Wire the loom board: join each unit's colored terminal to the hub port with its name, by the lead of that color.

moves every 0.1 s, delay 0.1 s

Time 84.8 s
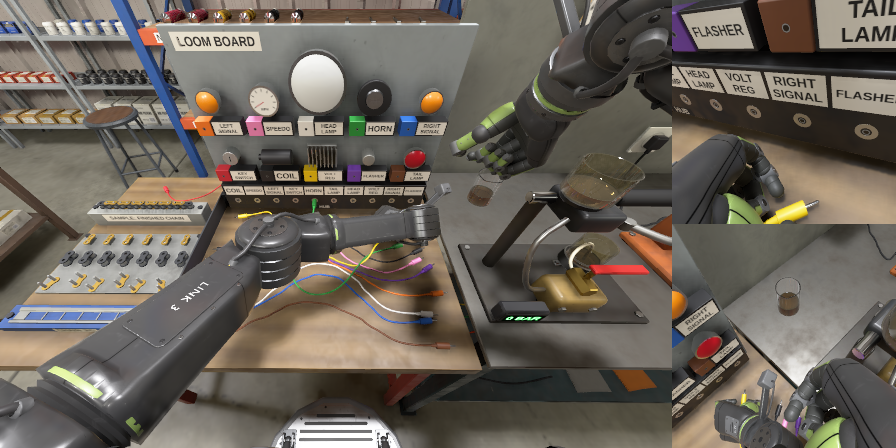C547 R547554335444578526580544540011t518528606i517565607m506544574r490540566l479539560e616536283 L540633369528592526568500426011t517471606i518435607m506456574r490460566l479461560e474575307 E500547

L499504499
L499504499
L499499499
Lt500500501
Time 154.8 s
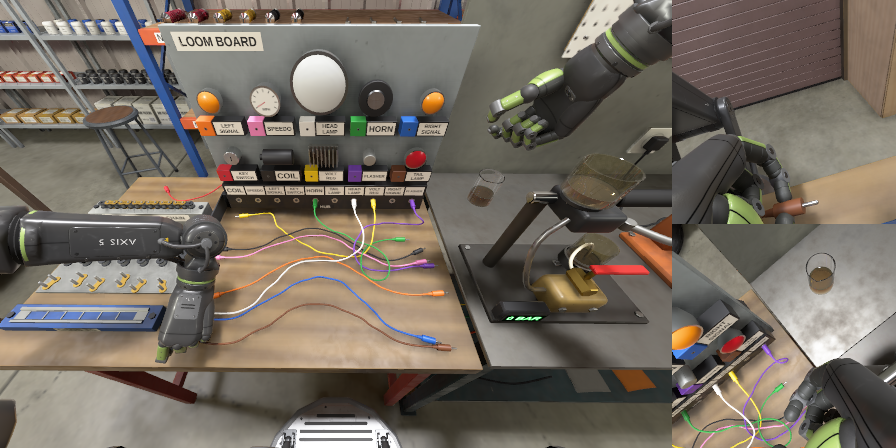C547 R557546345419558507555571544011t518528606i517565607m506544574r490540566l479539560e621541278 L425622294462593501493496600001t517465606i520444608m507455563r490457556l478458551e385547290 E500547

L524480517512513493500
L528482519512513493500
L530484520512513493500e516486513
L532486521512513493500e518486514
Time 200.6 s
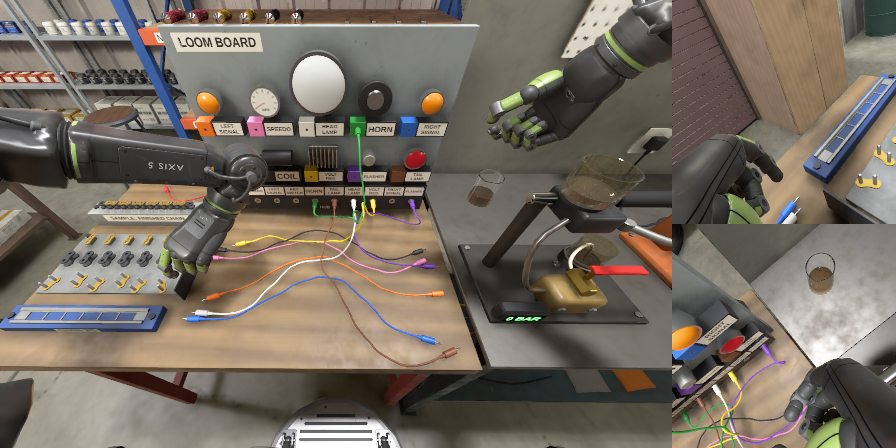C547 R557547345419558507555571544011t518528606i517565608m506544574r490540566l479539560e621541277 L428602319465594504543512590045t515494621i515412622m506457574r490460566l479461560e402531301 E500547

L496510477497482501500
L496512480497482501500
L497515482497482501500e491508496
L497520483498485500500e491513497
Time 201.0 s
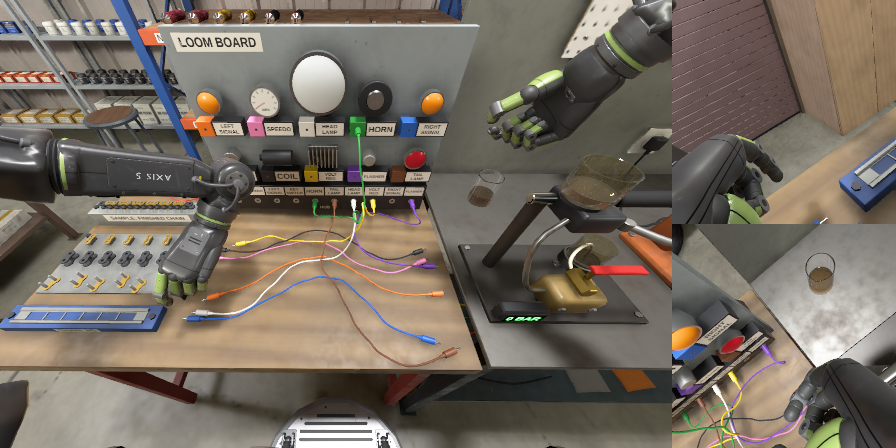C547 R557546345419558507555571544011t518528606i517565608m506544574r490540566l479539560e621541277 L426607309464593491517516597045t515494621i515412622m506457574r490460566l479461560e398535299 E500547

L497523484499489500500e490518497
L497526487
L498527491
L499523495500500500500
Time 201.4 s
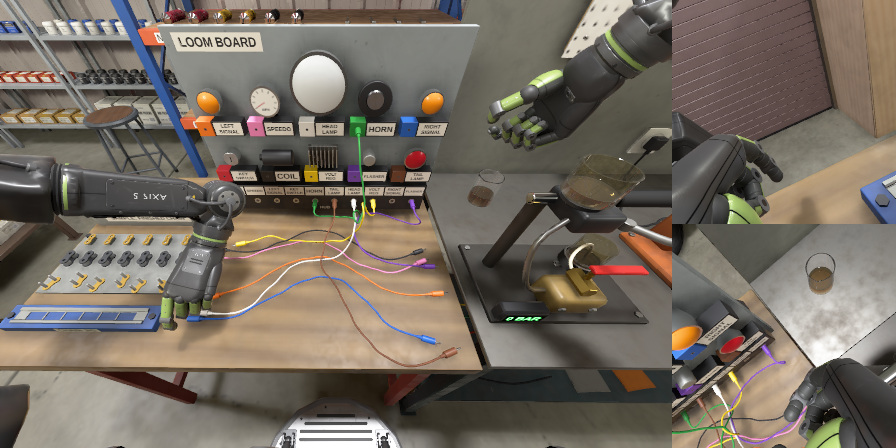C547 R557546345419558507555571544011t518528606i517565608m506544574r490540566l479539560e621541277 L426618303465592485504518598045t515494621i515412622m506457574r490460566l479461560e396542299 E500547

L500516498
L500508499
hold
hold
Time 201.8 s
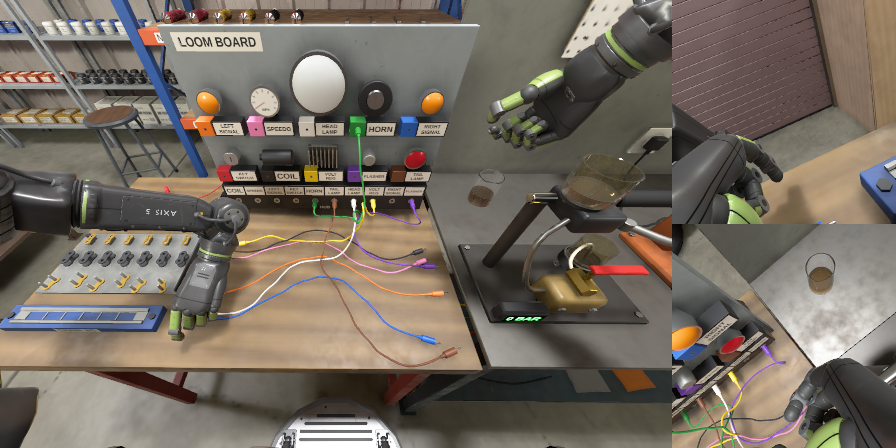C547 R557546345419558507555571544011t518528606i517565608m506544574r490540566l479539560e621541277 L425624302465592484504518598045t515494621i515412622m506457574r490460566l479461560e396545300 E500547

hold
L498500493
L496501486
L495502483500499500500
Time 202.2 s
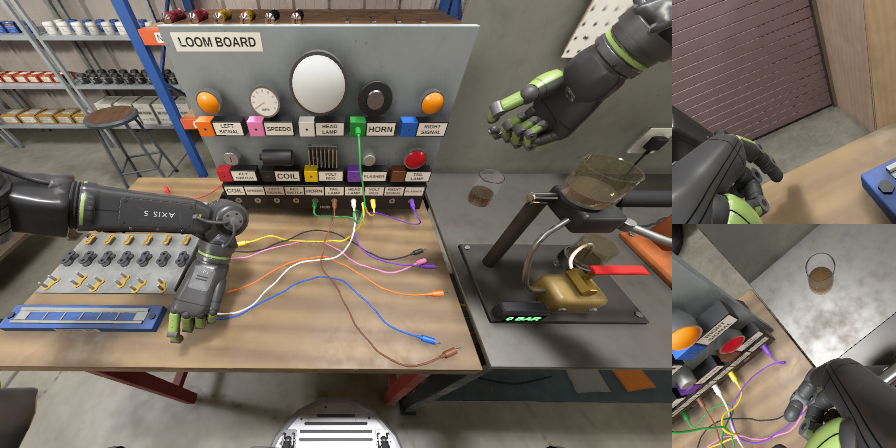C547 R557546345419558507555571544011t518528606i517565608m506544574r490540566l479539560e621541277 L425624300465592485504518598045t515494621i515412622m506457574r490460566l479461560e395545298 E500547

L495502484
L497503490
L499504496
L500505499
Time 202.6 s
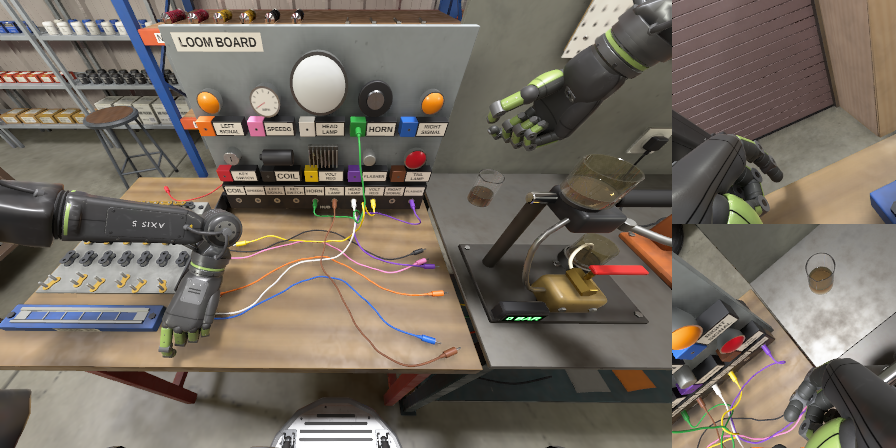C547 R557546345419558507555571544011t518528606i517565608m506544574r490540566l479539560e621541277 L424626296465592484503518598045t515494621i515412622m506457574r490460566l479461560e393545297 E500547

L500506500
L500506499
L499506498
L499505496
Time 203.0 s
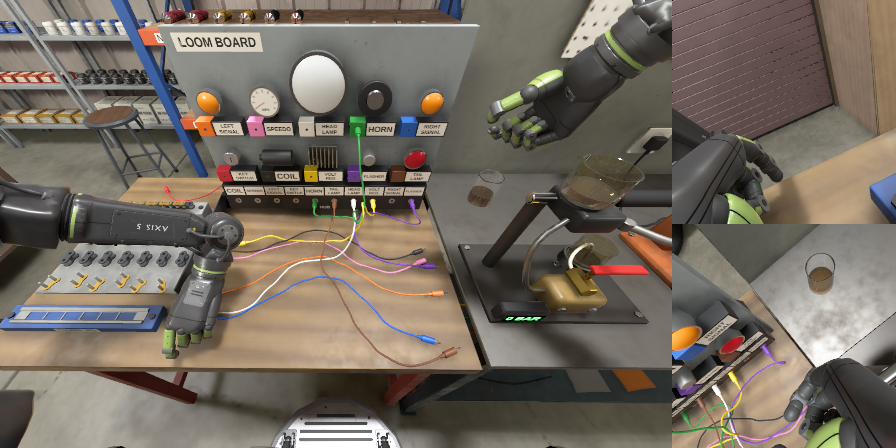C547 R557546345419558507555571544011t518528606i517565608m506544574r490540566l479539560e621541277 L424628296465592485503517598045t517494621i515412622m506457574r490460566l479461560e393547298 E500547

L498504494t498501501
L497503500
L497503508
L497504513t497501500
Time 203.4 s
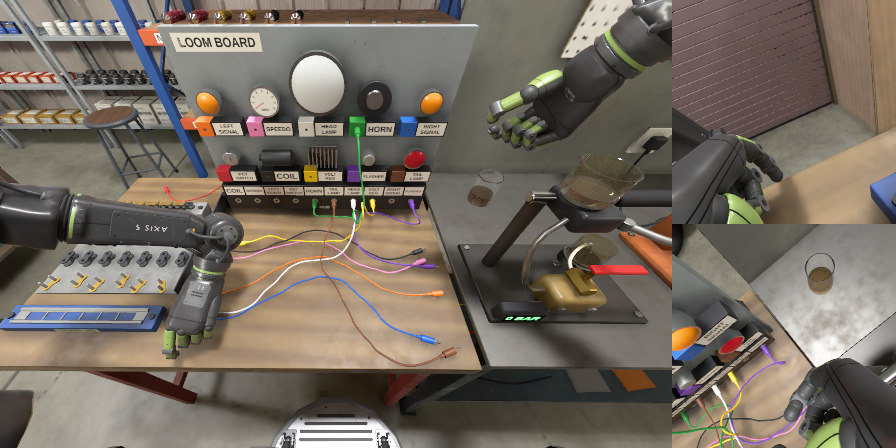C547 R557546345419558507555571544011t518528606i517565608m506544574r490540566l479539560e621541277 L424629298465592485503517598045t516495621i515412622m506457574r490460566l479461560e393547298 E500547

L497502513t497500499
L499500509t497501499
Lt496501500
hold
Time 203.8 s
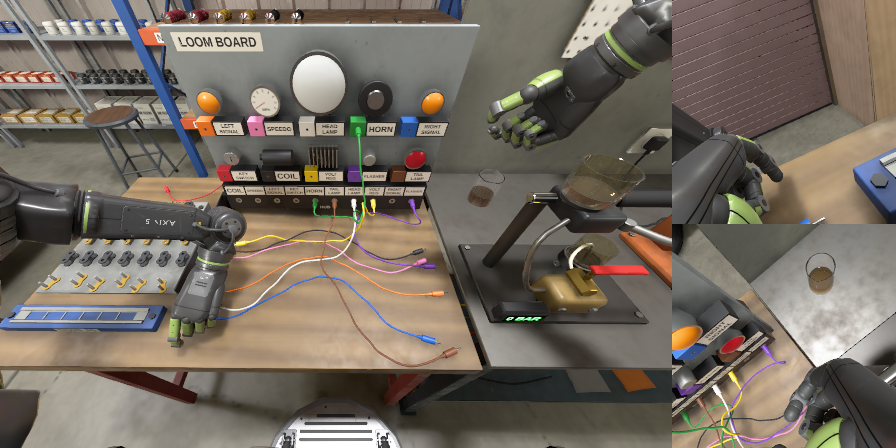C547 R557546345419558507555571544011t518528606i517565608m506544574r490540566l479539560e621541277 L423629301465592484503518598044t515493621i515412622m506457574r490460566l479461560e395547299 E500547

Lt497500499
Lt496500499
L499499499t499497498i500506492
L499496498t502490490i501512486
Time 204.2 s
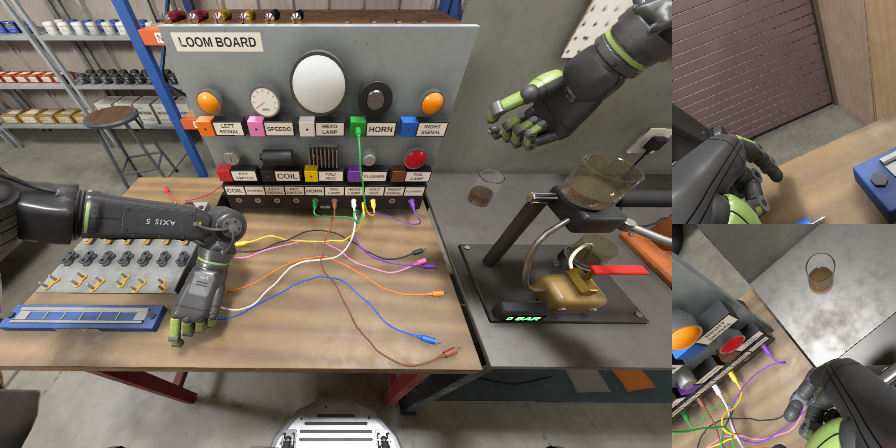C547 R557546345419558507555571544011t518528606i517565608m506544574r490540566l479539560e621541277 L423629301465592484503518598041t512492620i515414620m506457574r490460566l479461560e395547299 E500547

L500494497t504489487i501511488
L500493496t503492489i501510494
L500494497t502494495i501509499
L501497498502499501500t502491499i501506500
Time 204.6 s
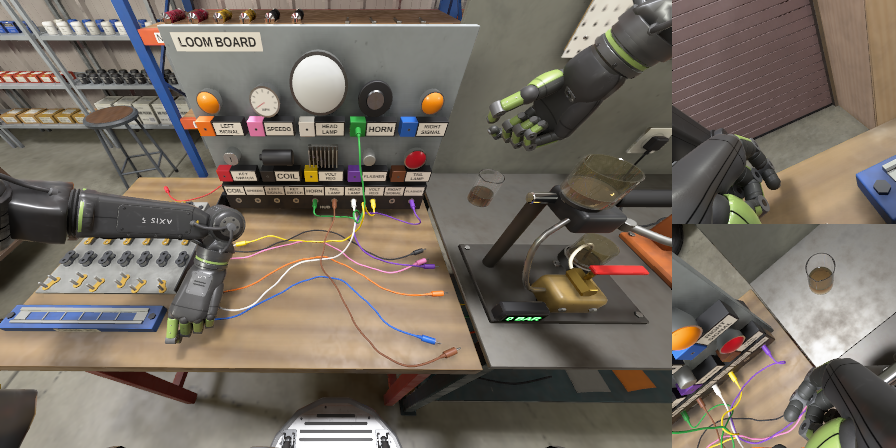C547 R557546345419558507555571544011t518528606i517565608m506544574r490540566l479539560e621541277 L423627300465592484503518598022t516480607i517429608m506457574r490460566l479461560e394546298 E500547

L503500499504499501500t501492500i501505500e502495501
L503502500505499501500t499501499i500503498r500500499
L503502500505499501500t499504500i500502500r499500500
L503502500505498501500t500499500i500501500r499500500
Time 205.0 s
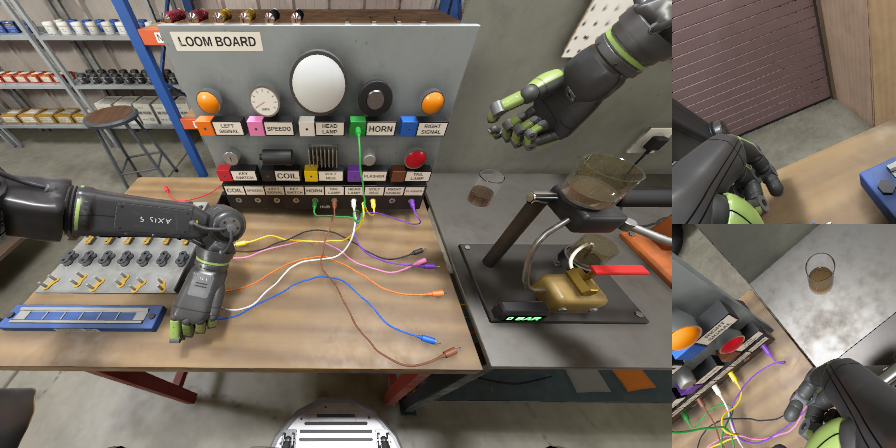C547 R557546345419558507555571544011t518528606i517565608m506544574r490540566l479539560e621541277 L425627301464593490501512599016t517476606i517434607m506457574r490460566l479461560e395545298 E500547

L503502500505498501500t501497500r500500501
L503502500505499502500t501496500r501500500
L503502500505499502500t500495498i501506498m500500499r500500499l500500499e499505500
L503502499505499501500t500501500i500501500r500500499
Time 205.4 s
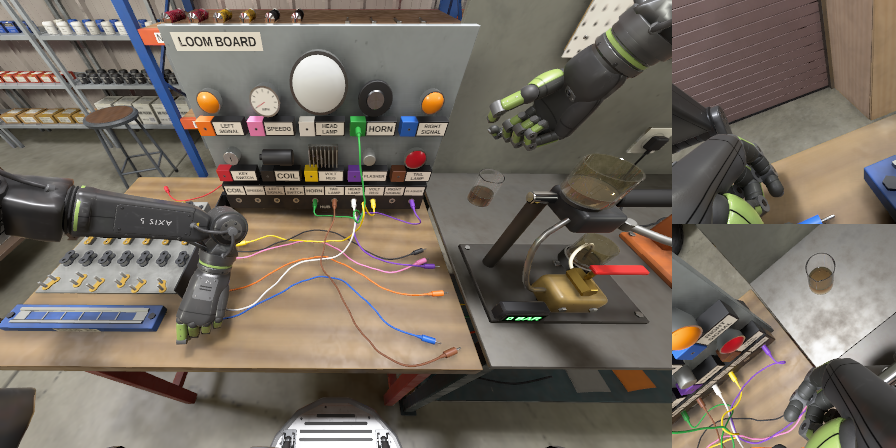C547 R557546345419558507555571544011t518528606i517565608m506544574r490540566l479539560e621541277 L426628301461592496499504600011t517472606i518436607m506457574r490460566l479461560e395545299 E500547

L502502499505499501500t500501500i500499500m500500501r500500501l500501500e495506497
Lt500501501r500500501l500500501
hold
Lt500499500
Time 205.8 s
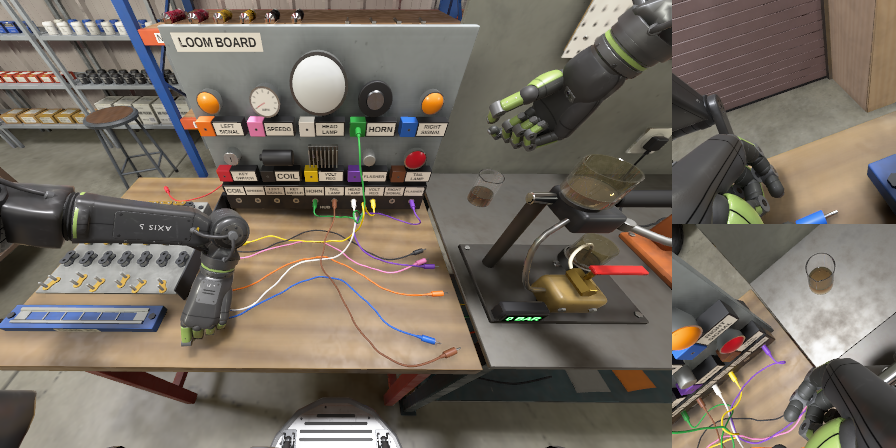C547 R557546345419558507555571544011t518528606i517565608m506544574r490540566l479539560e621541277 L427629301461592499498500600011t517472606i518435607m506457575r490460566l478461560e394547298 E500547

hold
L499500500500499500500
L497500500500497500500
L495501500500496500500
L494501500500496500500
